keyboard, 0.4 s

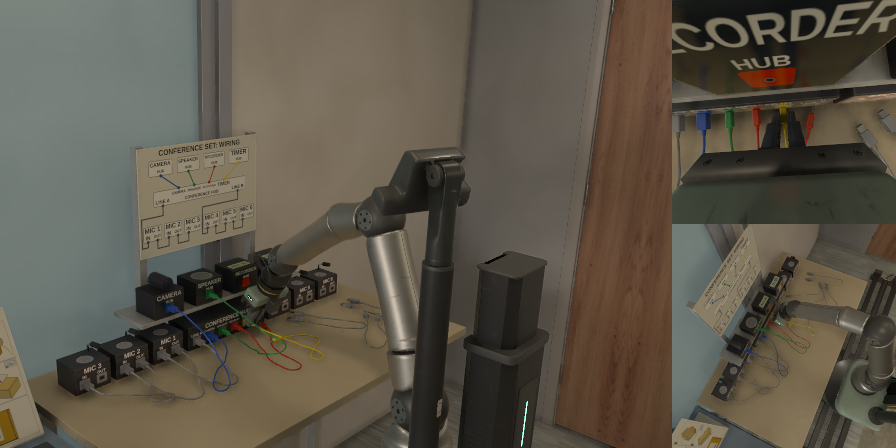R -187 772 1720, -37 87 32, 65 0 76, 9. Base. Camera 806, 1 28 96, 100 -4 0

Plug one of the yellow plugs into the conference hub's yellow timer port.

> z18
